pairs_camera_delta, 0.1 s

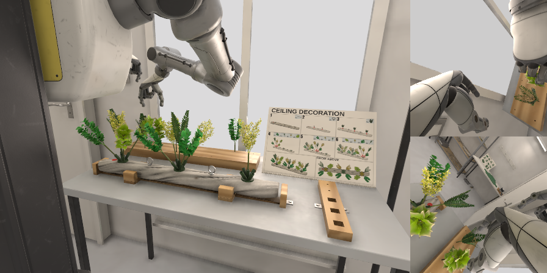R -245 -150 1112, 5 86 51, -99 -4 16, 46, tips 12 8 134, 16 94 136, 7 47 80, -11 44 71. L -368 -283 1189, -22 85 48, -76 16 -63, 34, tips 13 -16 134, 16 -85 135, 7 -47 81, -11 -43 71. Base. Camera 397, 0 -96 -27

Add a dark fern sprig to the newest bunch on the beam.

R: position x=-36 y=+10 z=+39 rotation rx=+1.1 ry=+5.7 rz=+1.7 grip=-1 thumb thumb_x=+0 thumb_y=+0 thumb_z=+0 index index_x=+0 index_y=+0 index_z=+0 middle middle_x=+0 middle_y=+0 middle_z=+0 ring ring_x=+0 ring_y=+0 ring_z=+0 | L: position x=+0 y=+0 z=+0 grip=+1 thumb thumb_x=+0 thumb_y=+0 thumb_z=+0 index index_x=+0 index_y=+0 index_z=+0 middle middle_x=+0 middle_y=-1 middle_z=+0 ring ring_x=+0 ring_y=+0 ring_z=-1 | base forward=+0 left=+0 turn_left=+0.0
